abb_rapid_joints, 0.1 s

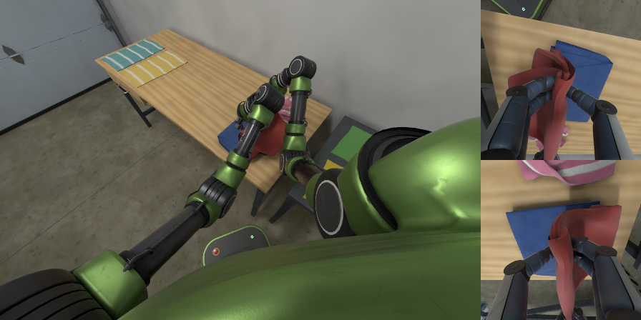R joints 24 33 98 36 -101 145, 625 -380 967, 3 8 -100, -87 -49 -6, 4, tips 0 -10 142, 12 11 144, -12 11 145. L joints -52 44 78 -46 -109 -116, 523 -207 968, 6 3 -100, 84 54 6, 3, tips 0 10 143, 12 -10 145, -12 -10 145. Torso joints 538. Base. Head -20 60. Camera 96 -26 1527, 47 -17 -87, -34 -94 0
T_ROB_R: MoveAbsJ [23.8,33.3,98.4,36.2,-101.3,144.8], vmax, fine, tool0;
T_ROB_R: g_MoveTo 3.7;
T_ROB_R: Set_thumb [0.0,-10.1,142.3];
T_ROB_R: Set_index [11.5,10.6,144.3];
T_ROB_R: Set_middle [-11.5,10.8,145.1];
T_ROB_L: MoveAbsJ [-51.8,43.9,78.4,-46.5,-109.2,-116.2], vmax, fine, tool0;
T_ROB_L: g_MoveTo 3.0;
T_ROB_L: Set_thumb [0.0,9.8,142.9];
T_ROB_L: Set_index [11.5,-10.2,145.1];
T_ROB_L: Set_middle [-11.5,-10.4,145.4];
Set_torso [538.4];
Set_base [0.0,0.0,0.0];
Set_head [-20.1,60.1];

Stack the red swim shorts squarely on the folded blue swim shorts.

T_ROB_R: MoveAbsJ [21.2,35.2,93.5,32.5,-100.3,144.5], vmax, fine, tool0;
T_ROB_R: g_MoveTo 0.0;
T_ROB_R: Set_thumb [0.0,5.6,134.4];
T_ROB_R: Set_index [11.5,-1.8,139.0];
T_ROB_R: Set_middle [-11.5,-3.4,138.9];
T_ROB_L: MoveAbsJ [-48.9,44.4,76.3,-42.1,-107.8,-116.0], vmax, fine, tool0;
T_ROB_L: g_MoveTo 0.0;
T_ROB_L: Set_thumb [0.0,-6.6,134.3];
T_ROB_L: Set_index [11.5,3.5,139.2];
T_ROB_L: Set_middle [-11.5,3.4,139.4];
Set_base [0.0,-0.3,0.0];
